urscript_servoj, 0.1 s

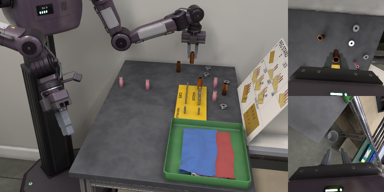R joints 101 46 -117 106 -52 -26 55, 574 -192 1003, 53 0 -85, 85 0 53, 31. L joints 7 16 51 95 10 -112 69, 323 597 946, 0 0 -100, 75 66 0, 21. Torso joints 820. Base. Camera 1357 -510 1604, -68 53 -51, 62 79 -1
servoj([1.7618, 0.7990, -2.0481, 1.8578, -0.9039, -0.4459, 0.9680]) # right
rq_move(182) # right
servoj([0.1250, 0.2733, 0.8942, 1.6644, 0.1830, -1.9568, 1.2070]) # left
rq_move(207) # left
set_torso([0.820])
set_base([0.000, 0.000, 0.0000])

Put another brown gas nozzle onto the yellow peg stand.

servoj([1.7620, 0.7997, -2.0482, 1.8588, -0.9038, -0.4462, 0.9680]) # right
servoj([0.1633, 0.2700, 0.7708, 1.6512, 0.2126, -1.9622, 1.2958]) # left
rq_move(216) # left
